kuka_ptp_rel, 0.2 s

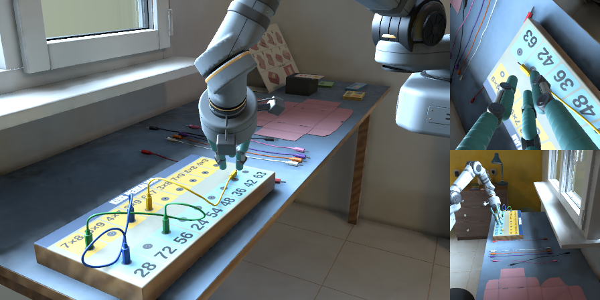R joints -50 -9 53 96 -57 72 -19, 446 293 97, 27 -58 -77, -95 -1 -32, 24. Torso joints 726. Camera 58 1030 430, 45 -82 -35, -88 -48 0

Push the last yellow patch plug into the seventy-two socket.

PTP_REL {A1 0.74, A2 0.07, A3 2.35, A4 0.04, A5 -0.21, A6 -2.45, A7 3.12}
